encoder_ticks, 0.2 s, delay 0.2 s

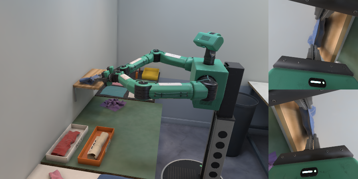R joints 95 22 -104 80 15 -48 5, 869 -63 1147, 96 13 -25, 25 -1 97, 4. L joints 90 19 -96 78 14 -51 -2, 869 37 1148, 96 -12 -25, -25 0 -97, 2. Torso joints 685. Base. Camera 322 1537 1754, 15 -91 -39, -98 -18 5
3129,2299,859,2958,2223,1504,2109,4,3073,2269,951,2935,2212,1464,2030,2,685,0,0,2048

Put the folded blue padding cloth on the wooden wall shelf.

3116,2304,858,2978,2221,1486,2116,4,3059,2275,945,2955,2208,1453,2041,4,689,0,0,2048
